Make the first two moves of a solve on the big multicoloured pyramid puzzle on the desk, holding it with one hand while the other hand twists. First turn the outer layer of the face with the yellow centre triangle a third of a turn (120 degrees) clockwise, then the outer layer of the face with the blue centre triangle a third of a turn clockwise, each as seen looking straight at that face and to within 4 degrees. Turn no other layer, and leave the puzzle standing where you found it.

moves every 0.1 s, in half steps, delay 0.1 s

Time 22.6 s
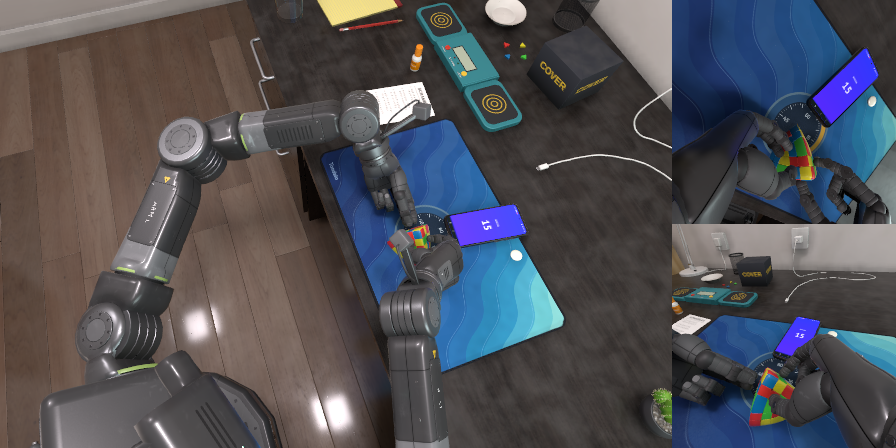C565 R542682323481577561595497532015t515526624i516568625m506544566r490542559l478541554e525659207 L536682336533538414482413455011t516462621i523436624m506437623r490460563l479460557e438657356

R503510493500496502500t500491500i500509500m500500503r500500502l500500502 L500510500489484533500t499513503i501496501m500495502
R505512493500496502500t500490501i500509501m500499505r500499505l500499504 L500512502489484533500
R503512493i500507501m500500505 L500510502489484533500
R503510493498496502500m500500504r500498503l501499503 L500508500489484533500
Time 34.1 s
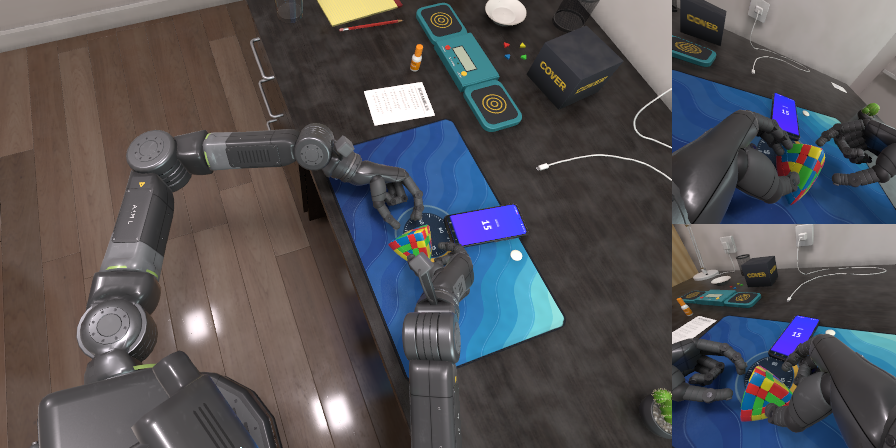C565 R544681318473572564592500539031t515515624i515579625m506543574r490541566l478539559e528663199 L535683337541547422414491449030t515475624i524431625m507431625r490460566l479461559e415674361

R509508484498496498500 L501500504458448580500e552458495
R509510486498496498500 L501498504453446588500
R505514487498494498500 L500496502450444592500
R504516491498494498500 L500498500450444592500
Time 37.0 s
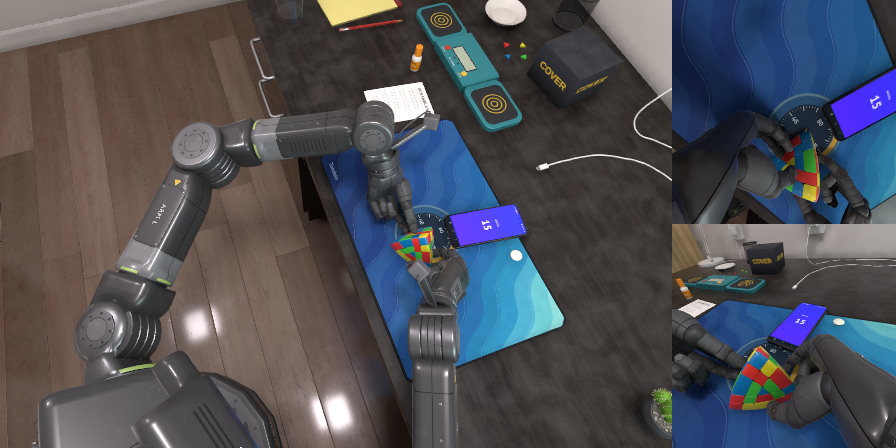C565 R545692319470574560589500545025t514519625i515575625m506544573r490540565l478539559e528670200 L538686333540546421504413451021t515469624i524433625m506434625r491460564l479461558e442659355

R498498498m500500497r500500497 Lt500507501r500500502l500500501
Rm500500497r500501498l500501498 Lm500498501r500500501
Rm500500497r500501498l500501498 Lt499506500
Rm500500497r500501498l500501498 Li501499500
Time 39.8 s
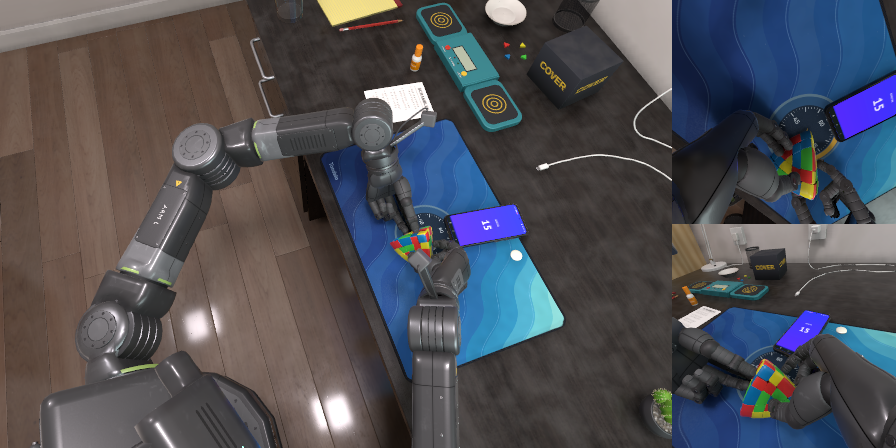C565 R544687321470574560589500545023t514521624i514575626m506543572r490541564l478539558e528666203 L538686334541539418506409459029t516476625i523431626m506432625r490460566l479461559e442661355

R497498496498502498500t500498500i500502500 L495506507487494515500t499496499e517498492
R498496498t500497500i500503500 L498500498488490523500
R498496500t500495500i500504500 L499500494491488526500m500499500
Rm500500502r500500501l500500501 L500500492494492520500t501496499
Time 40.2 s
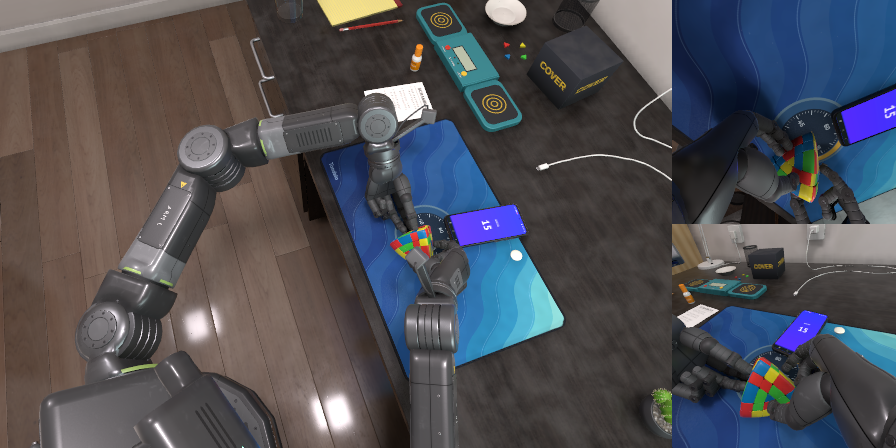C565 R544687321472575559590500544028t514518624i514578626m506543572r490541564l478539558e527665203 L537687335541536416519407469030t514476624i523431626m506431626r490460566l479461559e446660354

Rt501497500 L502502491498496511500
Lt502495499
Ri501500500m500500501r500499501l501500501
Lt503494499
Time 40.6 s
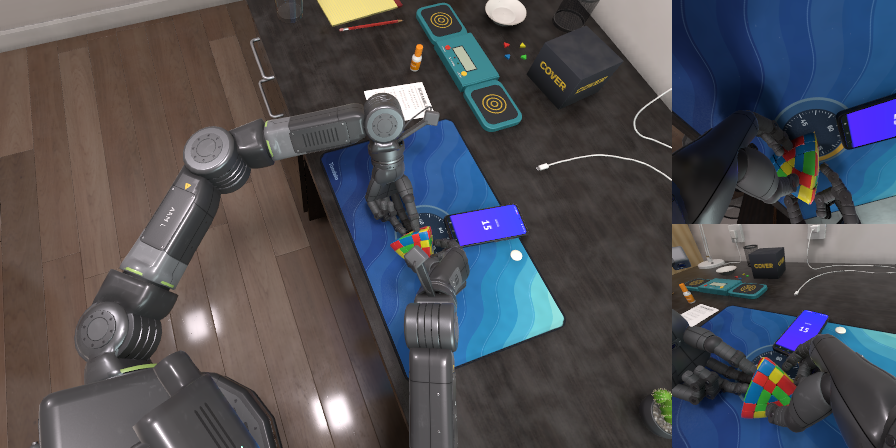C565 R544687321471575559590500544032t515515624i515580626m506543574r490541565l478539559e527665204 L538687334541537416524407471031t513477624i523431626m506431625r490460566l479461559e447660353

R499498496t500499500
Lt503493499
R499496496t500497500i500502500 L500500498t503493499
R501492494 L497496505
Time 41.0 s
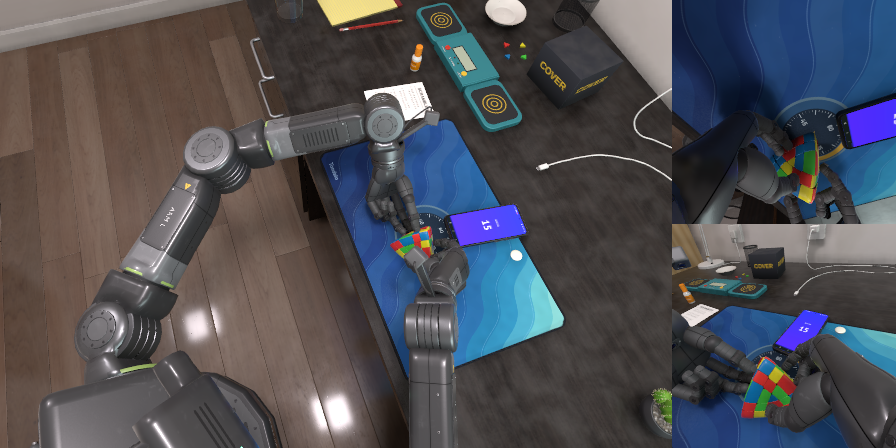C565 R544687321472575559590500544033t515514624i515580626m506543574r490540566l479539560e527665203 L538687334540537416524407471031t514477624i523431626m506431625r490460566l479461559e447660353

R502488489500502500500 L494492509t503493499
R501484487 L492490512t503493499
R500486490500502500500 L492492512501498504500
R499490494 L495494507497494513500
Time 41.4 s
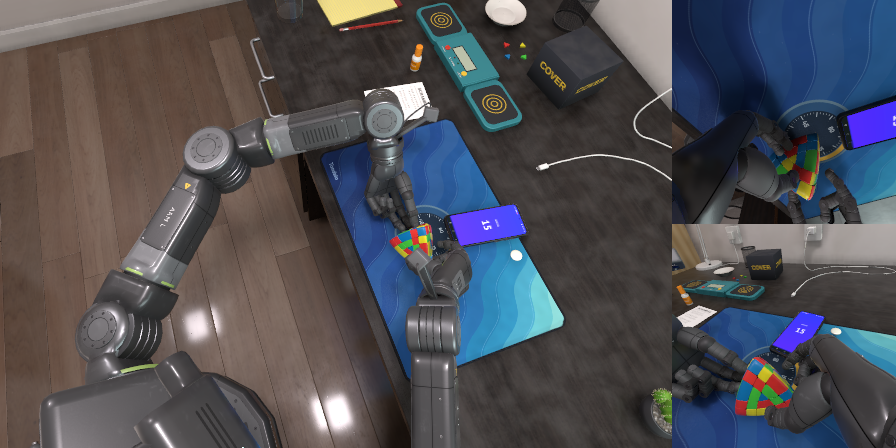C565 R544685319472575560590500543035t515512624i515581626m506543574r490540566l479539560e528664202 L537685337540537416524408471026t516472624i523431626m506430626r490460566l479461559e447659353

L498494502492492522500t502499500
L500496500489492527500
L500494498490492522500t499504501
L500496498495494513500t498505501
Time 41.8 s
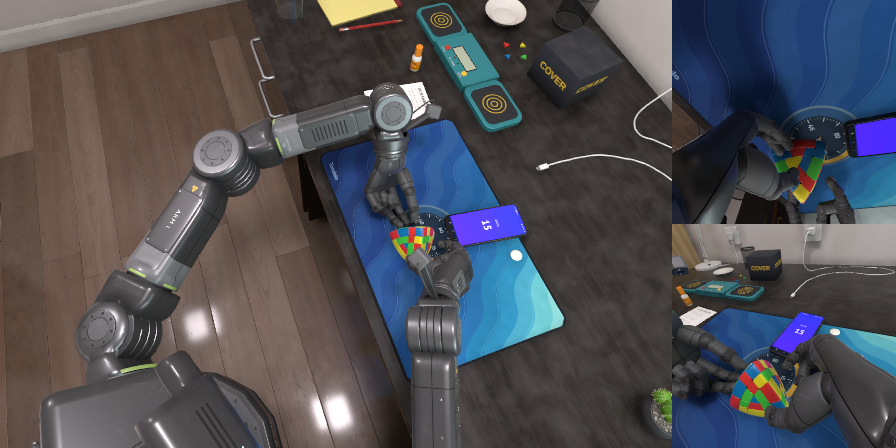C565 R545685319472575560591500542035t515512624i515581626m506543574r490540566l479539560e528664202 L537685338539538416540411478025t517471624i523431626m506430626r490460566l479461559e453658350

hold
Lt499502500
hold
hold
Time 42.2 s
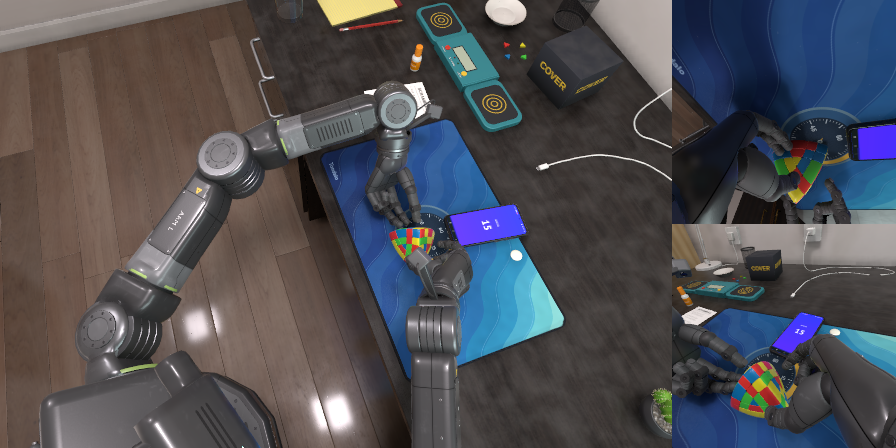C565 R544684319472575560591500542035t515512624i515581626m506543574r490540566l479539560e528664202 L537685338539538416542412479029t515475625i523431626m506430626r490460566l479461559e454658349

hold
hold
R499500496
hold
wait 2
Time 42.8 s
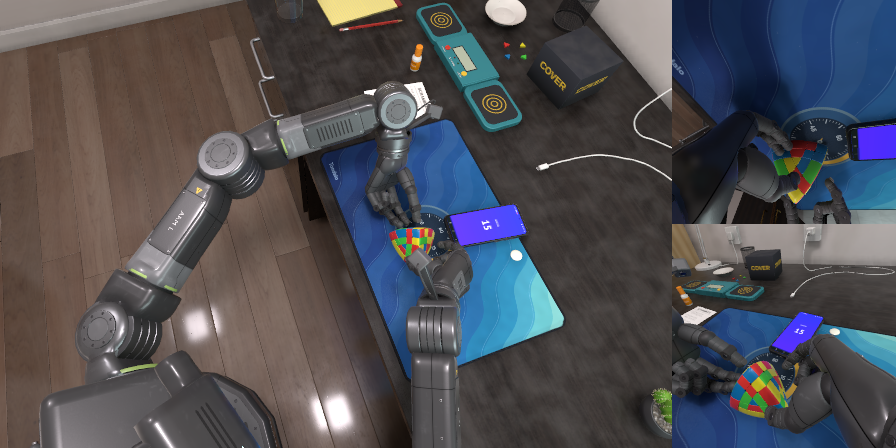C565 R545685319472575560591500542035t515512624i515581626m506543574r490540566l479539560e528664202 L537685338539538416542412479030t515475625i523431626m506430626r490460566l479461559e454658349

R493508495502510502500 L493488504508508490500
R488522492504516501500 L488480511516518478500
R491530494502514502500 L486474513520522471500
R500528498e500512502 L488476511522522471500
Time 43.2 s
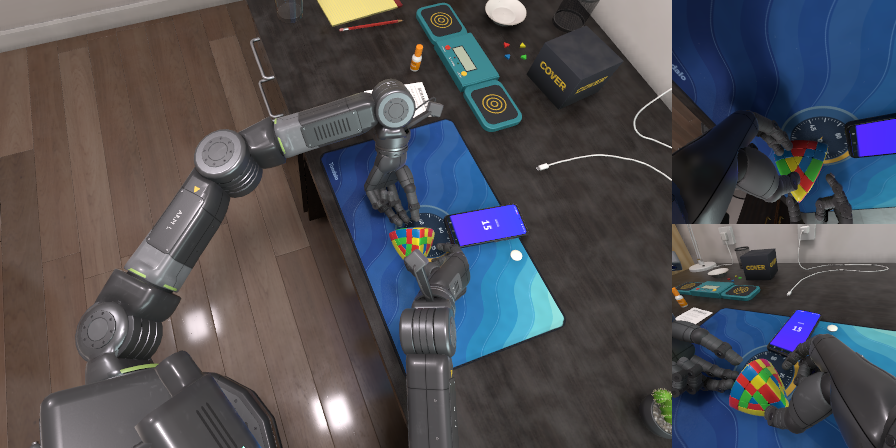C565 R544687319475574562593500538035t515512624i515581626m506543574r490540566l479539560e528665201 L536684339537540416535410473030t515475625i523431626m506430626r490460566l479461559e452657350

R511518504500492500500 L491478508522522471500e471490510
R517506505500480500500 L493482508522522471500
R522498506500472500500 L493484506522522471500
R522498506500466500500 L493486504523520473500
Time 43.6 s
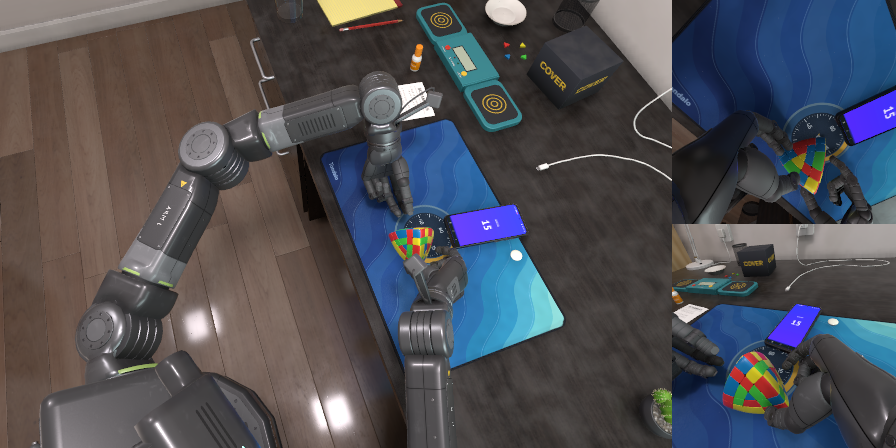C565 R546691320471574560591500542036t515512624i515581626m506543574r490540566l479539560e528667202 L534680341533546417509411455030t515475625i523431626m506430626r490460566l479461559e444656353

R522498510500462500500 L493486504522522471500
R523496512502462500500t501501501e482514543 L495486503522522471500
R519498512502466500500t501502501e478502550 L494488501522522471500
R515496511502470498500e474494552 L496488499523520473500
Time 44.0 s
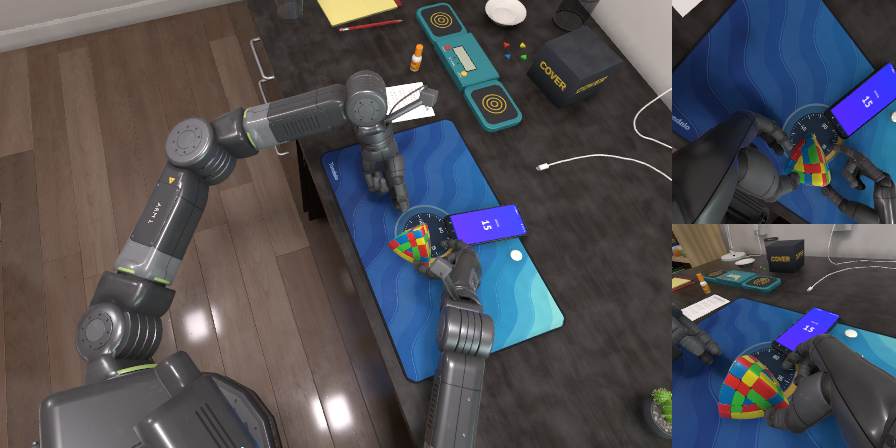C565 R549691321459574553579501561037t515511624i515581626m506543574r490540566l479539560e526670206 L533678342530551420488418444030t515475625i523431626m506430626r490460566l479461559e440656355

R510496508500478498500e474494550 L496490499520520471500
R505496505502484498500e480494539 L498492498520522471500
R499490494 L496492499522522471500
R495484487 L497492496522522471500
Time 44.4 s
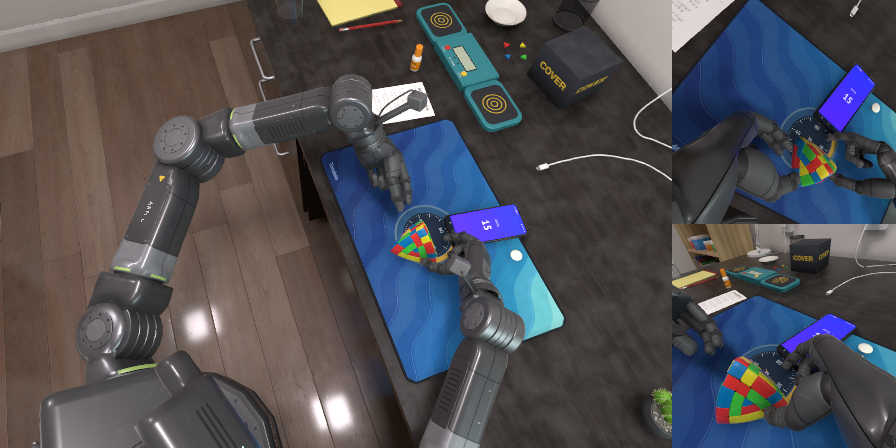C565 R552691323451574546569500573035t515512625i515581626m506543574r490540566l479539560e522668214 L533677343529557423465431436030t515475625i523431626m506430626r490460566l479461559e434658357

R495484485500500500500t501501499 L497494495522522471500
Rt500500499 L499496494521520473500
L499496496513512483500
L500496498505506493500
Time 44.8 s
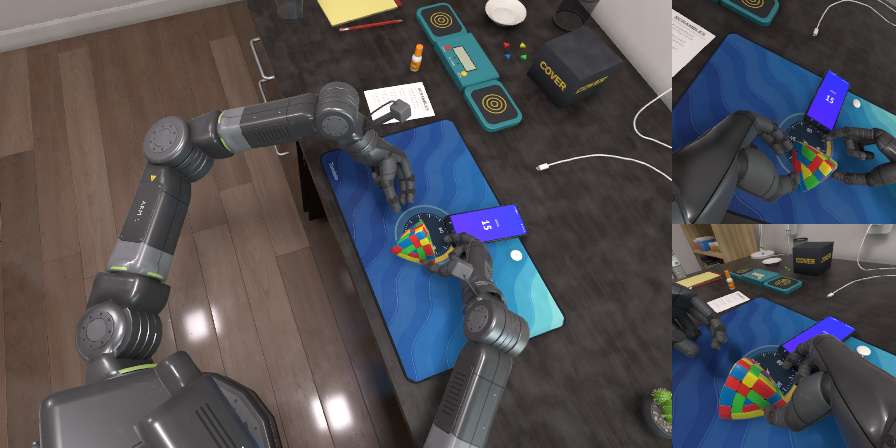C565 R551689322451574545568500574034t516513624i515581626m506543574r490540566l479539560e523667212 L532677343530563428442452434030t515475625i523431626m506430626r490460566l479461559e428661359

hold
hold
hold
hold
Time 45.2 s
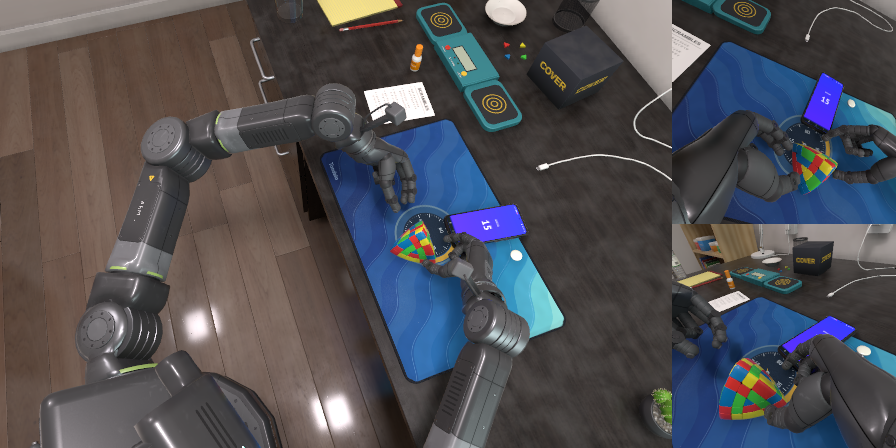C565 R551689322451574545568500574035t515513624i515581626m506543574r490540566l479539560e523667212 L532676343530563428440453435030t515475625i523431626m506430626r490460566l479461559e428661359

hold
R497496496
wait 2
R497496496 Lt499501500i500498500m500501499
Lt499509501i499489502m499509494
Lt499521502i496476502m499522478
Lt500530500i496469499m499522464
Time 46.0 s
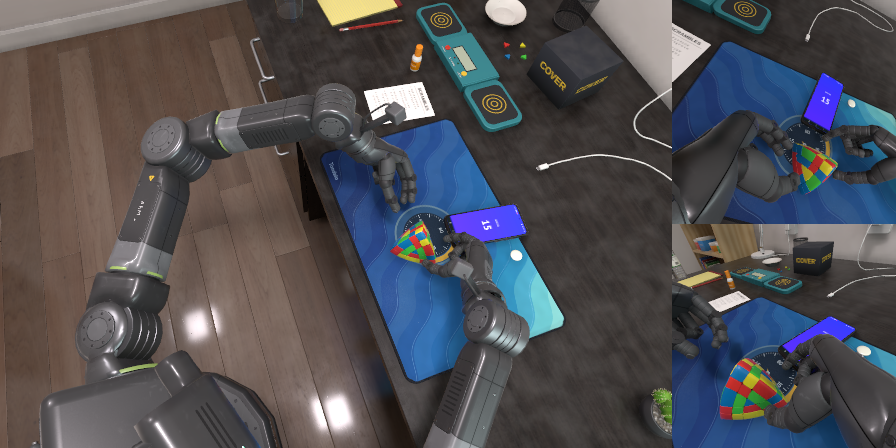C565 R551689322451574545568500574035t515513624i515581626m506543574r490540566l479539560e523667212 L532676343530563428441453435036t514481625i523423627m506437621r490460566l479461559e428661359

Lt501527497i495476496m498512462
Lm501505474
Li496495498m501502491
Lm501501495
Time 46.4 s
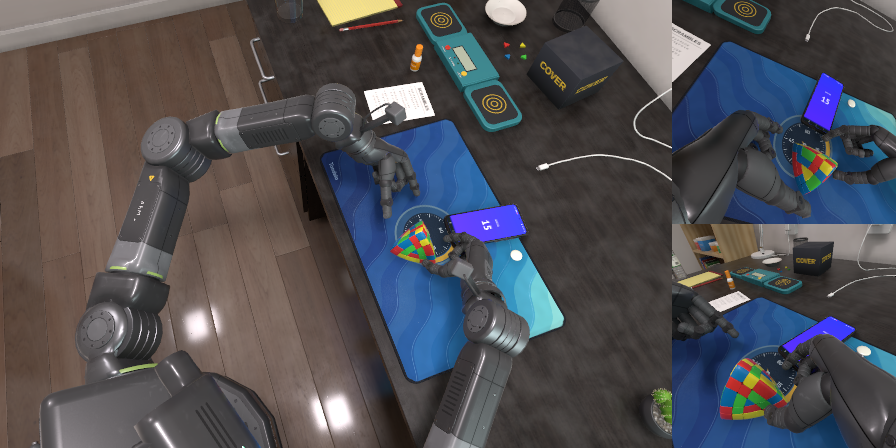C565 R551689322451574545568500574035t515513624i515581626m506543574r490540566l479539560e523667212 L532676343530563428441453435071t515511623i517395624m505456578r490460566l479461559e428661359

hold
R493496497 L499498496505504493500t500495501i499505501
R489494496500502500500e501490496 L501500494513512483500t500490502i500511502
R483492495e504486491 L502502491519518475500t500487501i500511501
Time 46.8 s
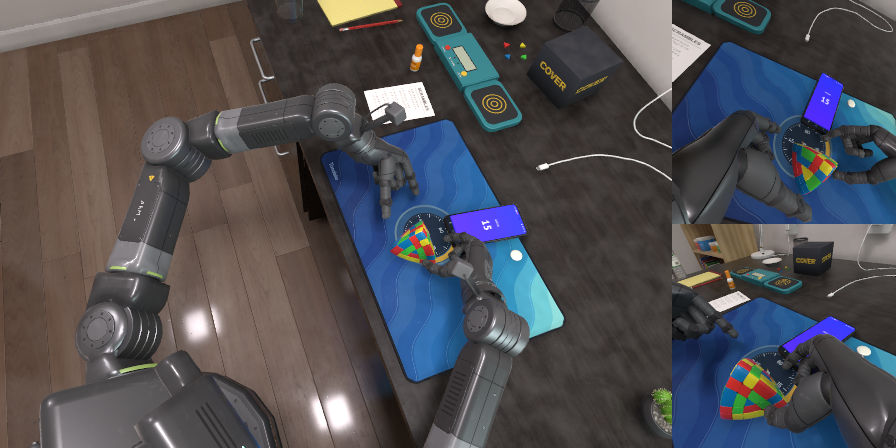C565 R551689322451574545568500574035t515513624i515581626m506543574r490540566l479539560e524666211 L533677343531563429438456435067t515509624i515398625m506456575r490460566l479461559e426662359

R483490495500504500500e504484489 L502500491522522471500t500488500i500512500e478510505
R481492498e501490494 L502502491522522471500t500490500i500512500
R482492502500504500500 L503500493522524469500t500490500i500512500
R482494502 L502504491520524469500t500488500i500512500
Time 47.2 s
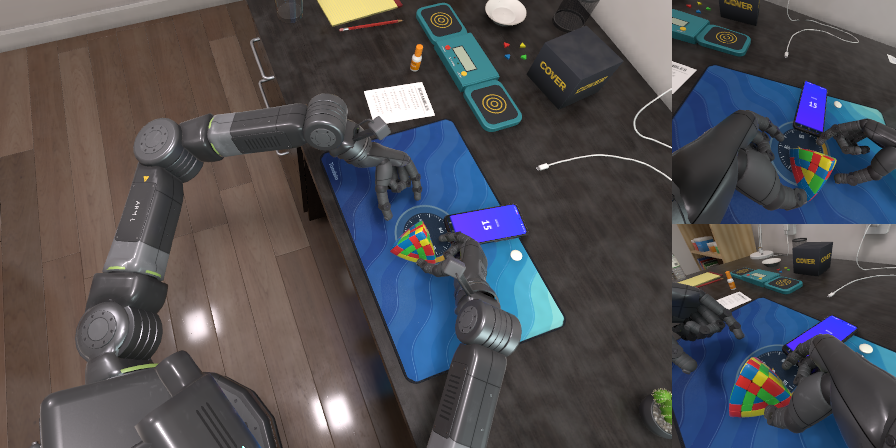C565 R548687322452574546569500572035t515513624i515581626m506543574r490540566l479539560e525663209 L533677342533567434423478440043t515494625i515415625m506456575r490460566l479461559e422664360

R484494503500504500500 L503504493520522469500t500490500i500512500
R488494502 L502504491520522471500t500491500i500505500
R492494502 L502502491522522471500t500493500i500505500
L504504491522524471500t500492498i500511498m500500499r500500499
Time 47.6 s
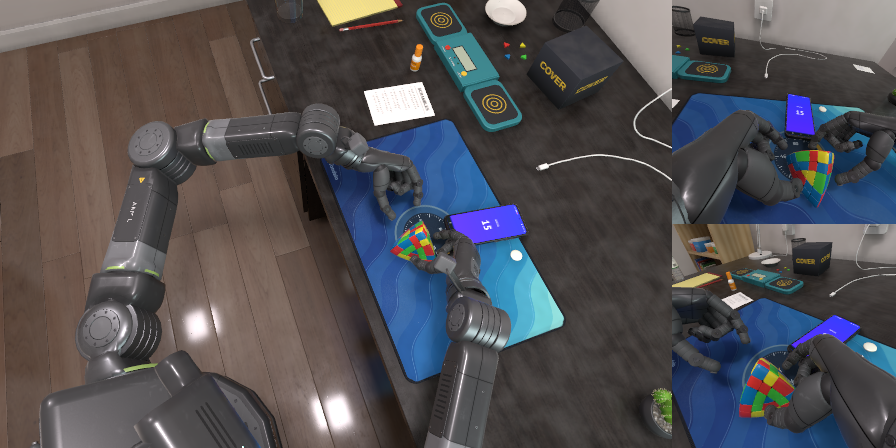C565 R546687323452574547571500571035t515513624i515581626m506543574r490540566l479539560e525662208 L534679341536569437413500450026t515483625i515426625m506456575r490460566l479461559e419667360

L504504491520524469500t500500499i500502500r499500500
L506506491520524469500t500494499i500505499
L506506491520522469500t500501501i500496501m500500501r500500501
L511508485520522469500
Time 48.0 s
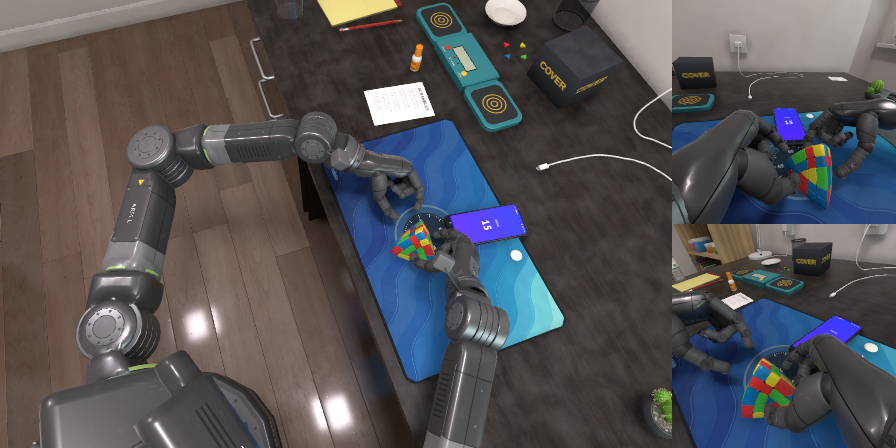C565 R545687323452574547571500571035t515513624i515581626m506543574r490540566l479539560e524662209 L535680340540570441409523466018t515477624i516432625m506456574r490460566l478461559e417670361

L516512480520524469500
L516510480515520476500
L510506488510510488500
hold
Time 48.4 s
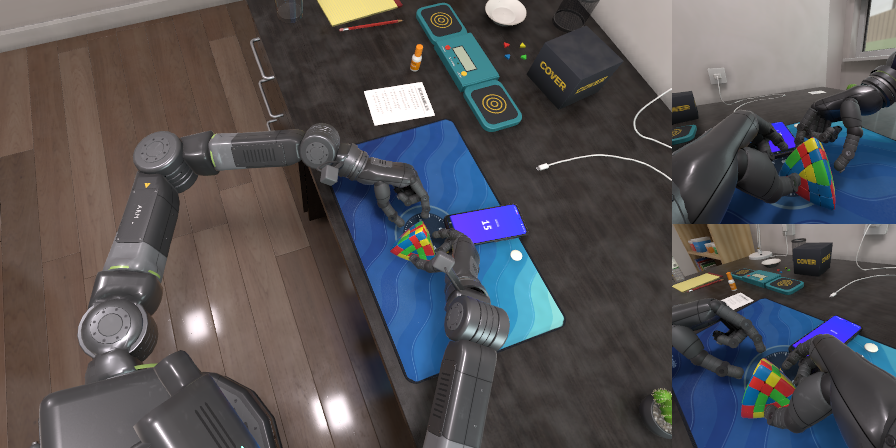C565 R545687323452574547571500571035t515513624i515581626m506543574r490540566l479539560e524662209 L539683337545569444412545485020t515477625i516429626m506456575r490460566l478461559e419675360

hold
hold
R497498496504506497500t500503500i500497500 L501498494498498498500
R497498495505510495500t500505500i500495500 L504500491
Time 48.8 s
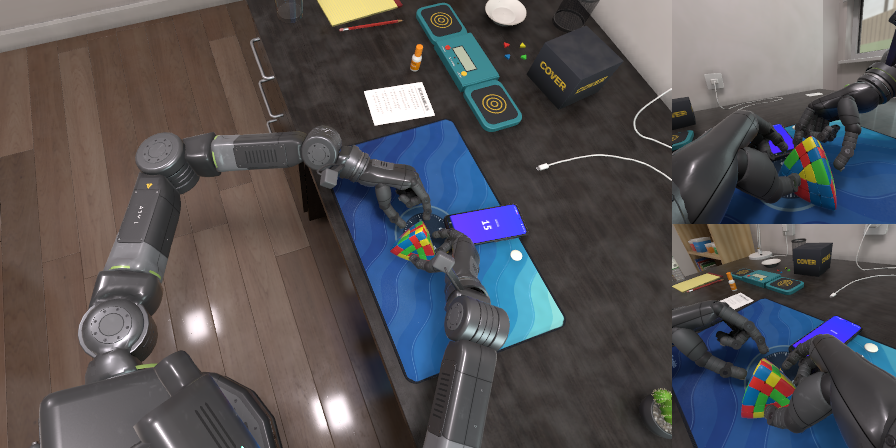C565 R545687323453574547571500571035t515513624i515581626m506543574r490540566l479539560e525662208 L539683337546569444412546485020t515477625i516429626m506456575r490460566l478461559e419675360

R494496493 L504502489498498498500
R495496495t500504500i500495500 L504500491
Rt500503500i500495499 L503500493
R496498501t500515498i501484497m500500498r500501498l500500498 L503498493
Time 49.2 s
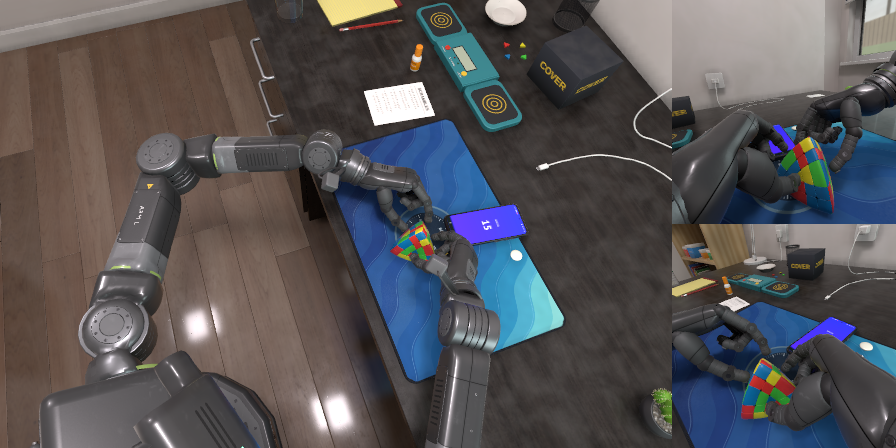C565 R545687323456574551574497568026t516518624i515575626m506543574r490540566l479539560e526661206 L540684335547568444413546483020t515477625i516429626m506456575r490460566l478461559e419676360

R496498501500500502500t501521496i502479495m500500497r500500497 L505498493502500502500
R494498501498500502500t500511498i501489498m500500497l500500497 L506496491504500501500
R492498502t501505499i501495499m500500497r500500497 L506498489505500503500
R491500504t502503500i501496500m500500497r500500497l501500498 L506500489e512490499
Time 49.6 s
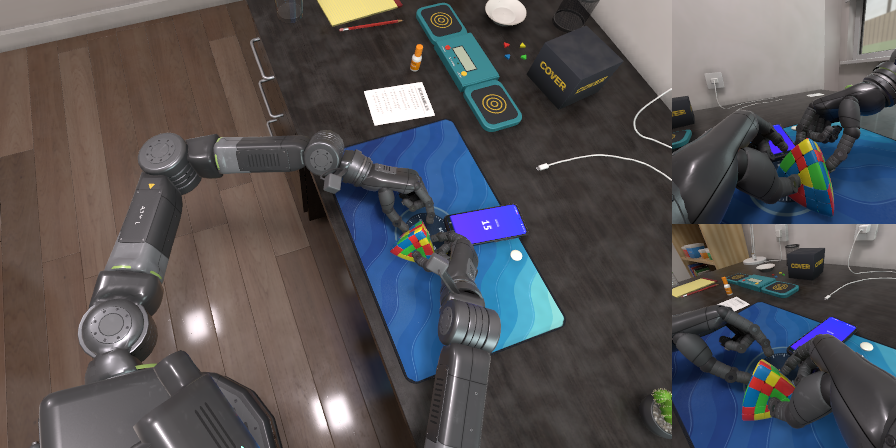C565 R545687323456574550574498567020t514523624i515571625m506543571r491540563l479539557e525661207 L541683335546569445413546484022t514480625i516429626m506456575r490460566l478461559e421675360

R493500504498498502500t502502500i500497500m500500497r500500497l500501498 L506500489502500502500t501497500e510492500
Rt502501500i500497500r499501498 Lt502496500
Rt502500500i500498500m500501500 L504502491t503495500
Ri500499500r500501501l500500501 Lt504494499
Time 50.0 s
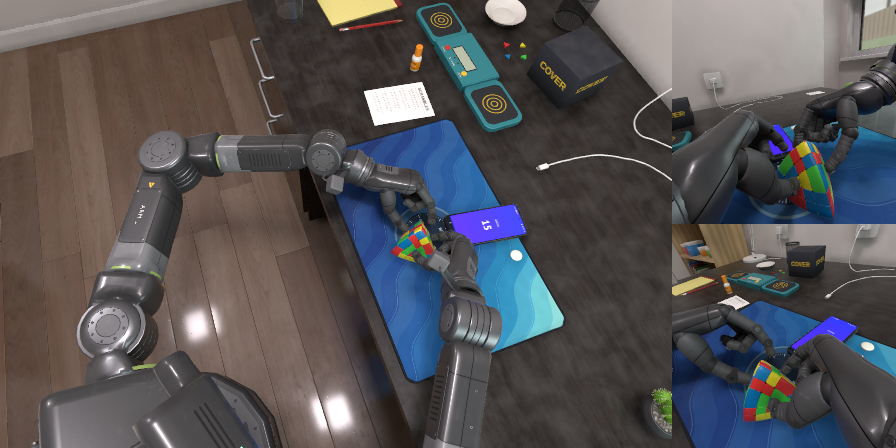C565 R545686323455574550574499568021t514522624i515572625m506543568r490540560l479540555e525661207 L541683334545571446412545485023t512481625i516429626m506456575r490460566l478461559e421674360

Rt502500500m500500502r500500502 Lt504494499
Ri501499500m500500503r500500503l501499502 L502504491500498500500t502492500i499505500
Rt502500500 L500502492t501494500
R492498500m500500502r500500502l500499502 L500502490502500502500t501494500i500505500
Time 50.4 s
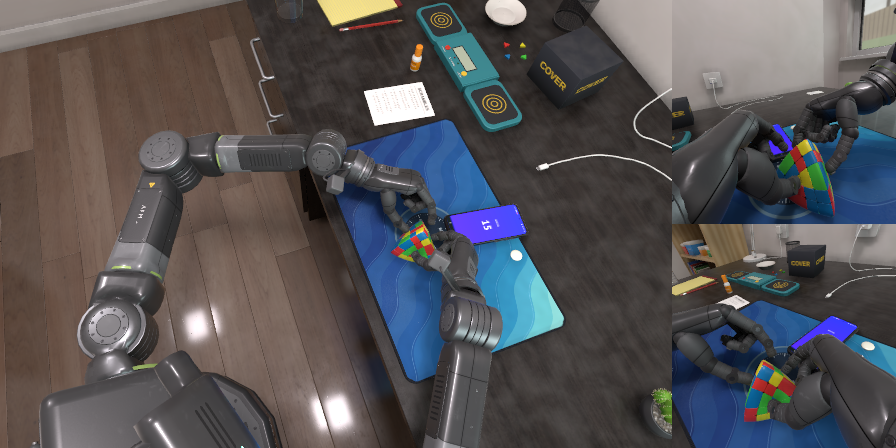C565 R545687323455574550574500568024t514520624i515574625m506544570r490541562l479540556e525661207 L541683334545571446412544485021t514480625i515431626m506457575r490460566l478461559e421674360

L500502490t501493500i500503500
Rt501502500i500496499 L499502488t501492500
Rt502504500i501494499m500500499r500500499l501501499 L500502490504500499500t502494499i500504499
R496498499t502505500m500500498r500500498l501501498 L499500488509502496500t502493499i500501500
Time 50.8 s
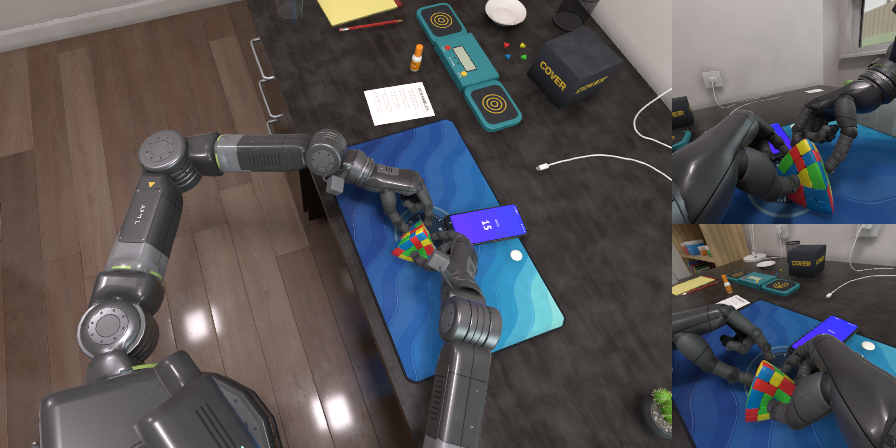C565 R545687323455574549574500568024t515519624i515574625m506544571r490541564l478539558e525661207 L540683334544572446411544485017t513477625i515435626m506457575r490460566l478461559e421673360

R496498499498498502500t502507499i501493499m500500497r500500497l501500498 L501498485516508490500t503492499
R498498498496498503500t502506499m500500497r500500497l500500498 L503496483519512486500t502494499i500502500
R498498500497496505500t502505499i501494499m500500497l500500498 L503494483521516483500t503491498i501507498m500500499r500500499
R496498499496496503500t502504500i501495500r500501498 L503494485518514486500t502489497i501510497m500500497r500500497l501500497
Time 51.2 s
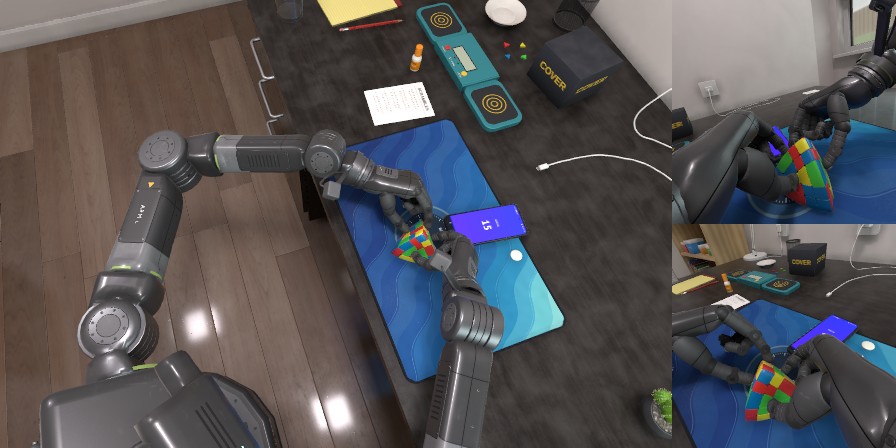C565 R545687323454574548573501568024t515520624i515573625m506544568r490541561l479540555e525661209 L540683333546575452413550495016t513477625i515435626m506457575r490460566l478461559e421674360

R496498499498498502500r500501499l500501499 L502498489511510492500t503490498i501507498
L502500491503504495500t502488498i501508498m500500497r500500497
Rm500500501 L500500492t503484497i502511497m500500497r500500497l500500498
Rt502503500i500497500r500500501l500500501 Li502512496m500500497r500500497l500500498
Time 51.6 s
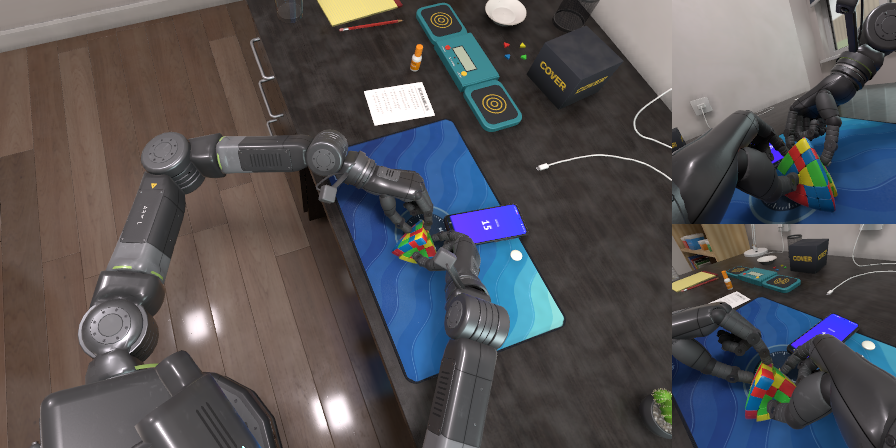C565 R546686323452574547572503569024t514519624i515573625m507544567r490541559l478541554e524661209 L541682332547575454416554503014t513476624i515438625m506456571r490460563l479461556e422675360

Ri500498500m500500502r500500502l500499502 Li502511497m500500497r500500497l501499498
Rt502502500m500500502r500500502 L502500491t502491498i501506498m500500497r500500497l501499498
R498504498500498502500i500499500m500500503r500499502l501499502 L504500489504500501500t502493499i500504499m500500497l500499498
R501508496500496502500r500499502 L506498489507502503500t502495499i500503499r500499499
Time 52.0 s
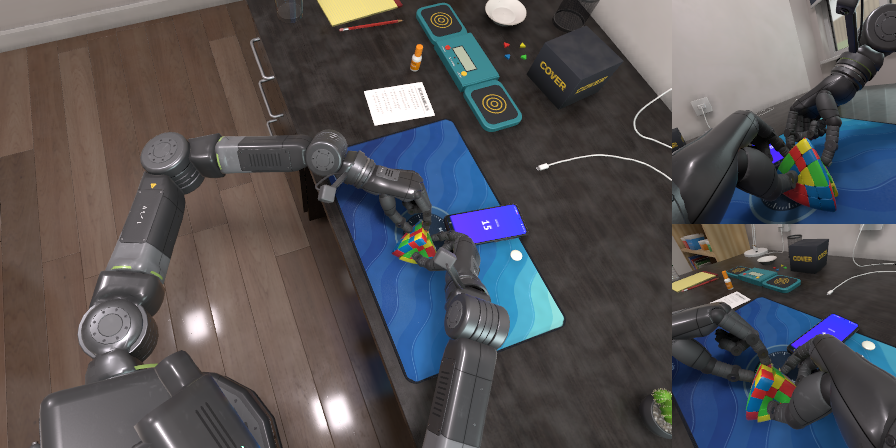C565 R545686323452574547572503569025t514519625i515573626m506544569r490541561l478540556e524661209 L540682332547575454416554503011t513473624i516439625m506456567r490460559l479460553e422675360

R503514493502494502500t502502500m500500502l501500502 L505496487511504502500t502496499i500502499r500498500l500500501
R504520491502494502500r500500502 L505496487513504501500t502497500i500501500m500500502r500499502
R506524491m500500502l500500501 L505494487513506501500m500500503l500501502
R507522492500496502500 L505494485513506503500i500501500m500500503r500500503l500501502
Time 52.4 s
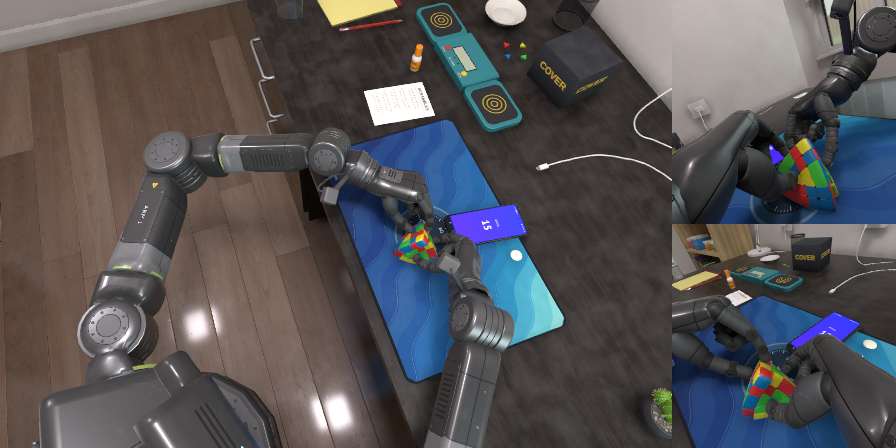C565 R546688322450573546570503571026t516518625i515575626m506543571r490540563l479539558e525664209 L541681331545579458415552508011t513473624i515438625m507456566r490459559l479459554e424674360

R505520493502496502500 L507494484511508504500t502498500m500500503l500501502
R501518494t499502499 L507494484511508504500i500501500r500500502l500500502
R497512496502500502500 L509496484513510505500m500500502r500501502
R496506499500500502500 L510496481515510505500m500500502l501500501
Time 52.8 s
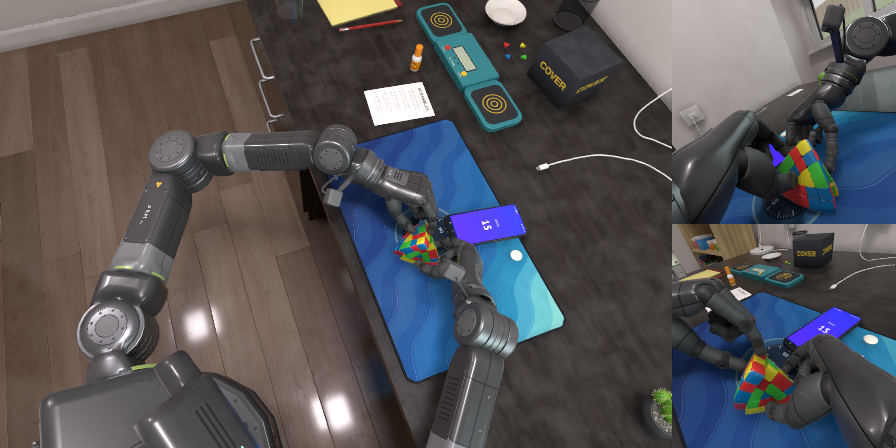C565 R548692321448572546569503573027t516518625i515575626m507543573r490540564l479539558e525667209 L542680330541583462414549516012t513474625i515438625m507456570r490459562l478461556e427672360

R496500499501500504500t501506500i501494499 L512494481519512502500i500498500l501500501
R496498499503498504500t502510499i501491498m500500497r500501498l500500498 L510494479521516502500t502495499
R496498499503498504500r500500497 L510494479523520501500i500497500m500500502r500500502l500500502
R496496499m500500497l500500498 L508494478524520499500t503493499
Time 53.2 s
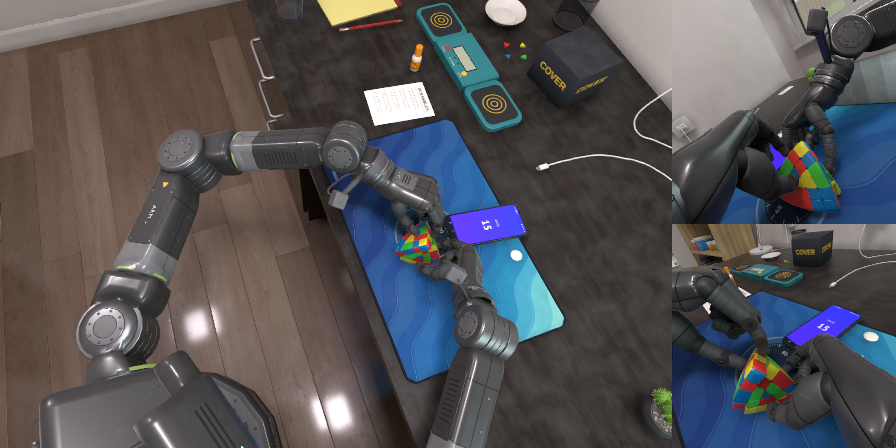C565 R548692321447571547568503573026t515518624i515574625m507544571r490541563l479539557e525668208 L543679328535589470415544530016t512477625i515437625m507456572r491460564l479460558e434670358

R496496499502500502500i501492499m500500497r499500497l500501498 L506494482518514498500t504491499
Lt505490499
Rr500501499 Lt505489499
Lt505489498
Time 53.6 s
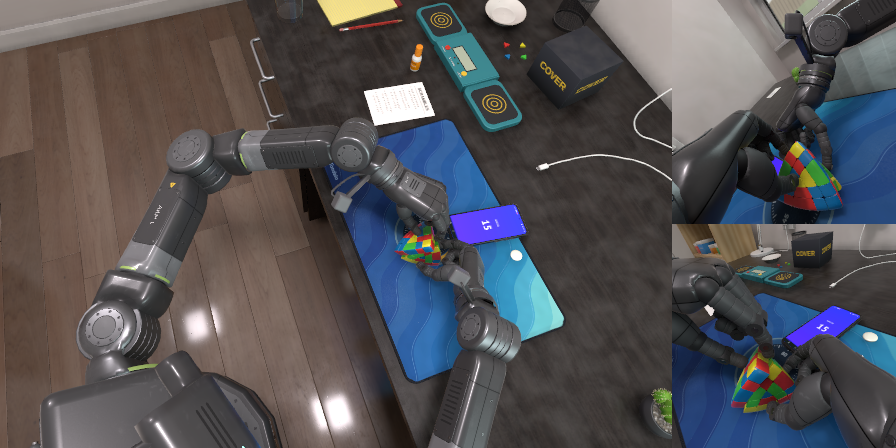C565 R548692321447570548569503573026t515518624i514574625m507544568r490541560l478540555e525669208 L544678326533591477418540541016t513477625i515435625m507456574r491460566l479461559e437669358

Lt505488498
R494498501500498502500 L501504494498502498500t503492499i500502500
R494498501503498505500 L501504494497500495500t503487497i501508498m500500499r499500499l500500499e496504501
R494496499506496509500 L503506493496500493500t503479494i502516495m500500497r500500497l500500497e492506502
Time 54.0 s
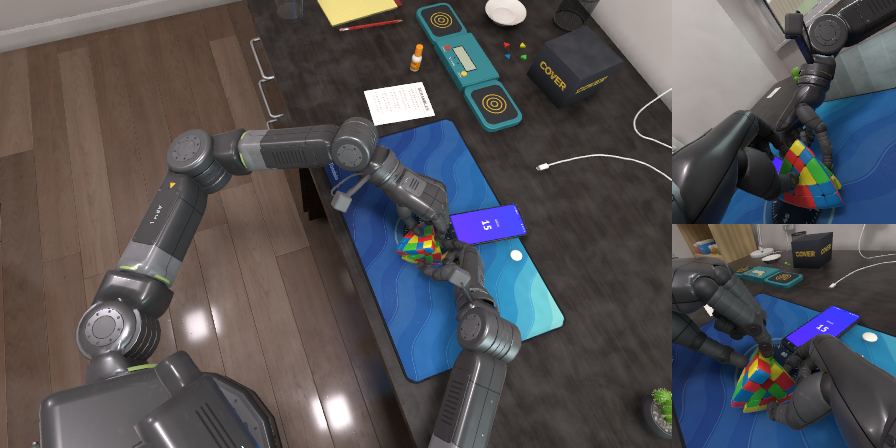C565 R548692321446570547568503573026t514518624i514574625m507544567r490541560l478540554e525669208 L544678326533591476419541541014t513475625i515436625m507456574r491460566l479461559e436669358

R496496499509494512500e494512511 L504502491496500491500t504475492i503518493r500500497
R496494499509492514500 L506502489501504494500t503477493i502515494m500500497r500500497l501499497
R496492501509492514500t504509499m500501499r500500499l500500499 L507504484509510496500t503484495i502508497m500500497r500500497
R496492501508492511500e488504521 L506506480520516498500t501494499i500502500m500500497r500500497l500499498
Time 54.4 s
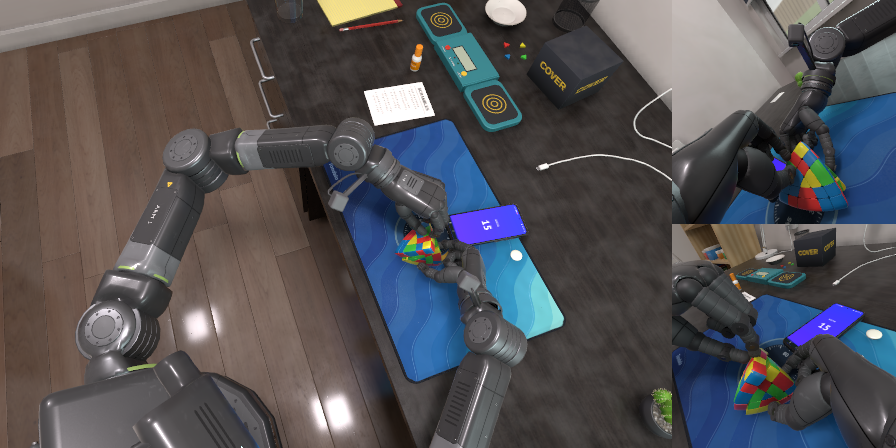C565 R549692320440564549566505575026t513519624i514574625m507544567r490541560l478540554e525670209 L544677326537589475420545541000t514464622i517446622m507456570r490460562l479460556e435669358

R494494501506496507500t505509499m500500499e491498516 L505508476525520495500t501496499i500503499m500500497r500500497l500500498
R494494499503498504500m500500499r499501499l501501499 L501510477527526492500m500500497l500500498
R492494500 L500512480525530491500t501500501i500501500m500500497r500499498l500499498
Rt506509499i501493499m500500499r500501499 L496514482524532489500t500503502i500498501m500500497l500499498
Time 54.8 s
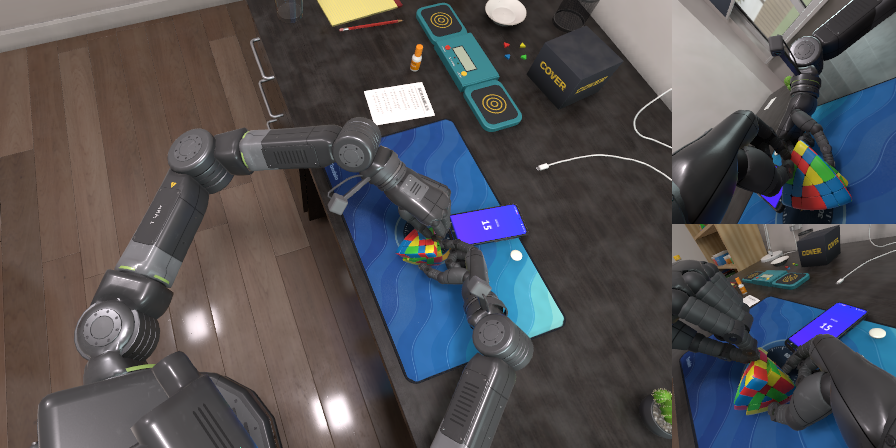C565 R549691320436559549564505577026t513518624i514574625m507544566r490542559l479541553e524671210 L545675324539591485430540559000t516460621i517445623m507456566r490460559l479459553e439668357

Rt506508499 L497516484522532487500t499505502i499496501m500499498
Ri501494499e496494511 L495516485522532487500t500505502i499495501m499499500r499499500l500500501
L495518485522532487500i500497501m499500503r499499501l500501502
L495516485518528490500m500501504r500500503l501501503
